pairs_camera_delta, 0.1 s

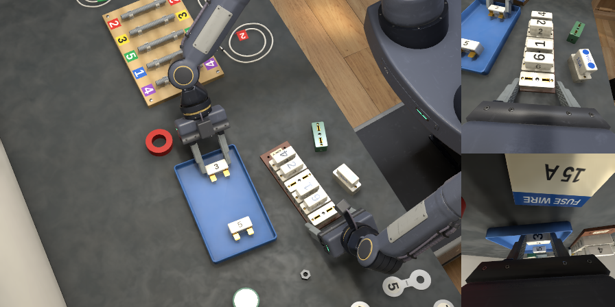R -36 22 1736, 29 90 34, 93 -35 14, 49. L 208 142 1670, -35 -22 91, 85 -47 21, 75. Camera 1575, -3 -46 -89

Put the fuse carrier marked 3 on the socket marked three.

R: position x=+0 y=-3 z=-6 rotation rx=-1.1 ry=-2.7 rz=-0.8 grip=-10 | L: position x=+0 y=+0 z=+0 rotation rx=-0.1 ry=+0.1 rz=+0.0 grip=-10
